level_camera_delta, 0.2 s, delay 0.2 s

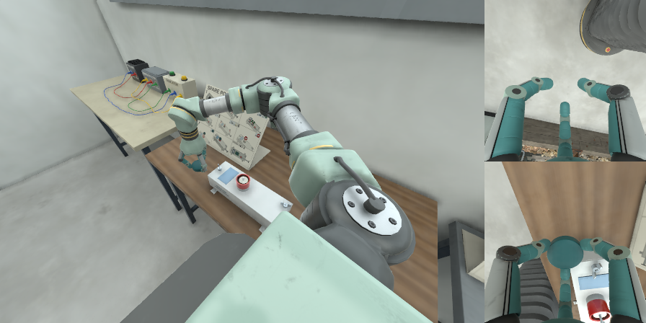R -181 495 461, 0 100 0, 98 0 17, 51, tips 0 -34 146, 29 17 145, -29 17 146. L -449 438 -117, 0 100 0, 99 0 14, 45, tips 0 31 147, 26 -15 147, -26 -16 146. Base. Head -46 46. Camera 597, 0 72 70, 100 0 0

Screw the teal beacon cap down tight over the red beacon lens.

R580466465500397500485t500513496i483490494m517490494 L501500500500500500501t500500500i500500500m500500500 B500500500
